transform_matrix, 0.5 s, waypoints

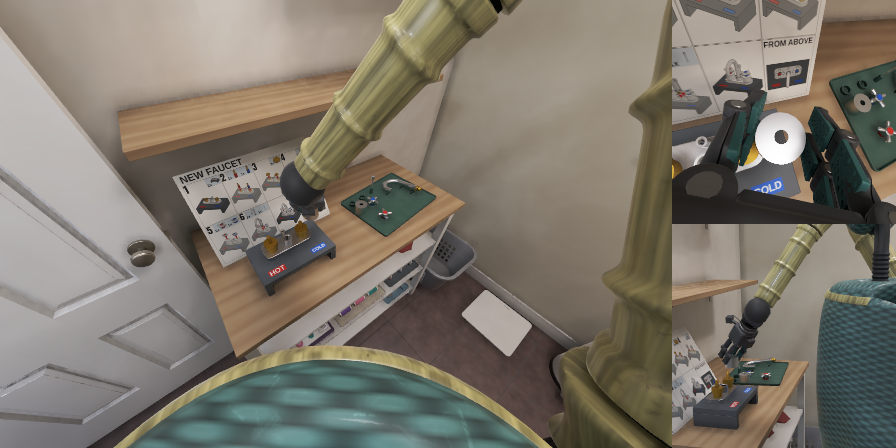R 628 107 189, 64 10 -76, 16 -99 1, 47. Base. Head 3 46. Camera 131 4 616, 70 4 -72, 5 -100 0
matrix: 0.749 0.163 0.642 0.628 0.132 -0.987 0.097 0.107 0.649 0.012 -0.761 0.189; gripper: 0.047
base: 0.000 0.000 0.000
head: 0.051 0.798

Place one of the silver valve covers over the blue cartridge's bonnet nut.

matrix: 0.748 0.178 0.639 0.607 0.138 -0.984 0.113 0.137 0.649 0.004 -0.761 0.189; gripper: 0.041
base: 0.000 0.000 0.001
